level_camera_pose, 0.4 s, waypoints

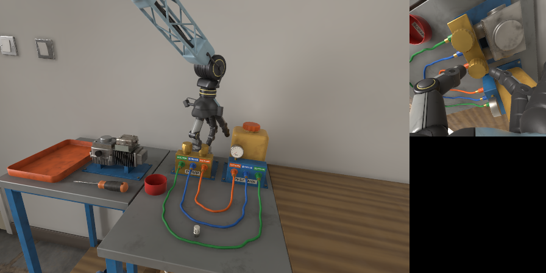R 22 314 761, 0 100 0, 58 0 82, 45, tips 0 -35 175, 30 124 158, 0 33 178, -30 124 158. Camera 457, 3 35 94, 100 -8 0
R505578440500600500558500582045t500500500i500500500m500500500r500500500

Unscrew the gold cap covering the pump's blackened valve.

R505579440500600500555500583037t500504500m500496500
